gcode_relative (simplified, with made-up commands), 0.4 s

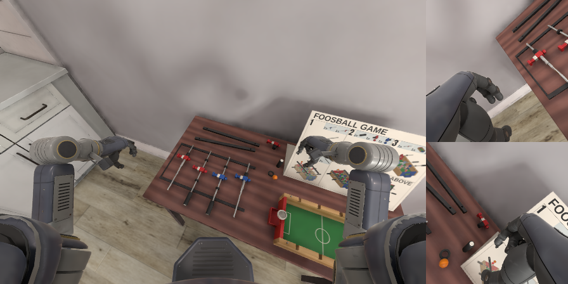R 427 -344 185, 6 4 -100, 100 1 6, 31, tips 15 13 125, 15 74 126, 6 44 74, -10 40 67, -21 39 59. L 424 328 176, 1 5 -100, -92 39 1, 44, tips 15 -16 124, 24 -74 125, 6 -78 125, -10 -40 66, -21 -38 60. Base. Head 0 53. Camera 107 0 701, 60 0 -80, 0 -100 0

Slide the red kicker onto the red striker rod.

T1 G91 G1 X20.5 Y15.8 Z-14.7 A2.3 B-2.0 C-15.6 S13.9
T1 M100 (thumb) 0.9 8.4 -1.0
T1 M100 (index) 1.2 -7.6 -2.0
T1 M100 (middle) 0.0 -0.1 -1.0
T1 M100 (ring) 0.0 -0.3 -1.1
T2 G91 G1 X15.6 Y-22.1 Z-17.4 A1.8 B-0.7 C0.4 S28.6
T2 M100 (thumb) -0.1 -4.7 0.1
T2 M100 (index) 0.0 1.1 0.0
T2 M100 (middle) 1.0 5.4 0.1
